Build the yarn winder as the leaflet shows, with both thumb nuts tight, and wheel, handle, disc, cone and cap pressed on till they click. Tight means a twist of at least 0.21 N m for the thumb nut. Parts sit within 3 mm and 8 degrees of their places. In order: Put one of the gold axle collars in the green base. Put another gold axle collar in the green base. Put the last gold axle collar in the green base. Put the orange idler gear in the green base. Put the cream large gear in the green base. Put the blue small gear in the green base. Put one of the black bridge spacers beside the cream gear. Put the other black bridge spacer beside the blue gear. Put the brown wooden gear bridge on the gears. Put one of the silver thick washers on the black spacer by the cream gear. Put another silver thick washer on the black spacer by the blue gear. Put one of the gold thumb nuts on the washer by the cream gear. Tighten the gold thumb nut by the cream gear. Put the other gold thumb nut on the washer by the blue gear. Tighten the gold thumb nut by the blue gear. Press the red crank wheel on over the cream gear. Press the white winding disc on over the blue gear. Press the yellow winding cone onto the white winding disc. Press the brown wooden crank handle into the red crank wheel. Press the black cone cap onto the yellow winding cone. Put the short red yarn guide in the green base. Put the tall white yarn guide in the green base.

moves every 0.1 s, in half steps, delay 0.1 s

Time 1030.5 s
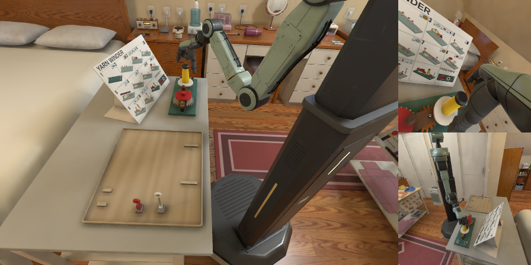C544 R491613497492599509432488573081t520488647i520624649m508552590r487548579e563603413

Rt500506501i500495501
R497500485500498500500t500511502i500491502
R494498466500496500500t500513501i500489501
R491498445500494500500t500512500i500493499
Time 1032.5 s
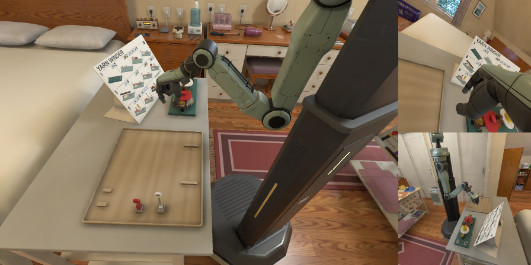C544 R477613409493600500412494546016t519531648i520581650m508552589r487548580e580607391

R482504399496488499500t500500501m500500501r500500501
R482506399496488499500r500500501
R480506398496488499500
R482506397496486499500i500501500
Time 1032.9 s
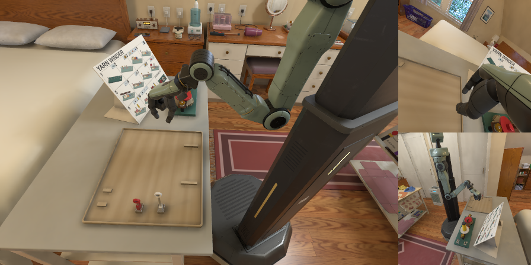C544 R473615387494600498408495539016t519531649i520580650m508552590r487548580e578607391

R482506397496486499500
R480506398496488499500
R482508399497488497500
R482510399497488497500
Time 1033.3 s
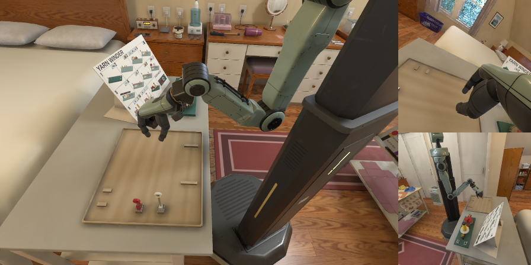C544 R469616364495600496405496530016t519531649i520581650m508552590r487548580e571607388

R480510398496488499500
R480512398496488499500
R482514399496488499500
R482518402496488499500
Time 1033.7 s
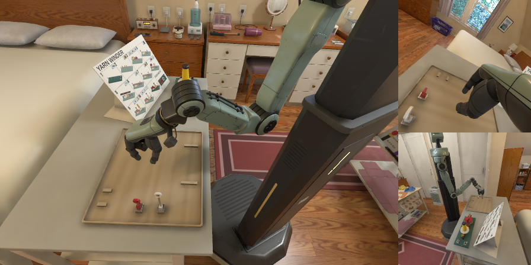C544 R465619341497600494402498521016t519531649i520581650m508552590r487548580e563605381

R483522408496488499500
R485526420497490497500
R487530437498492499500
R492538462497496500500
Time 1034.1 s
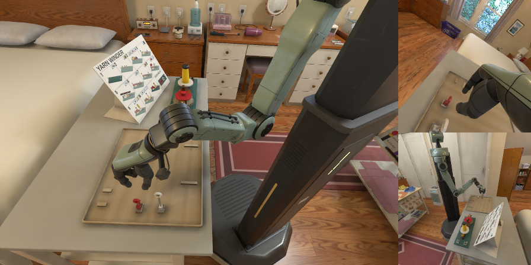C544 R462624322499600493401500514016t519531649i520581650m508552590r487548580e557603374

R496546483
R497544497
R499536502
R500520500
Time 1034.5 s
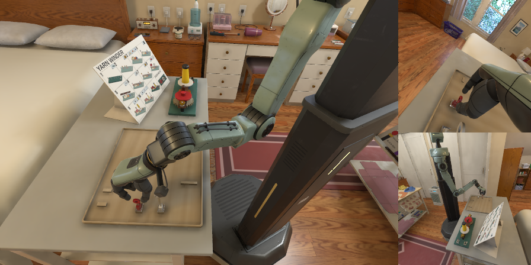C544 R462633318499600492401500512016t519531649i520581650m508552590r487548580e557603373

R500506500
hold
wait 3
R499502502
hold
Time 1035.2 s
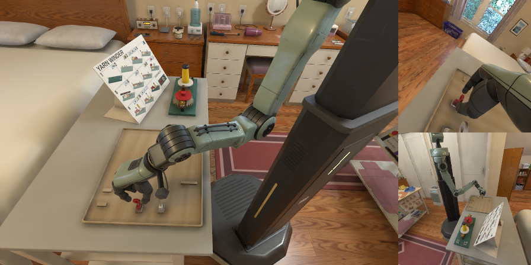C544 R461635318499600491401500512016t519531649i520581650m508552590r487548580e558603374

R500500500
hold
hold
R500510500
R500524500
